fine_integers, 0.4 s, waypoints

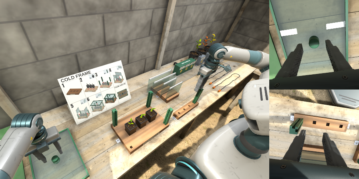R 417 -349 1053, -1 1 -100, -12 99 1, 43. L 477 542 928, 0 0 -100, 11 -99 0, 58. Base. Camera 74 390 1612, 62 -42 -67, -51 -86 7
41717,-34932,105300,1817,-31278,-176,4269,47665,54213,92790,31362,1805,46,5769,0,0,0

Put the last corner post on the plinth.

42477,-40462,104484,1809,-31300,0,4269,47667,54208,92798,31371,1805,40,5769,4,5,3
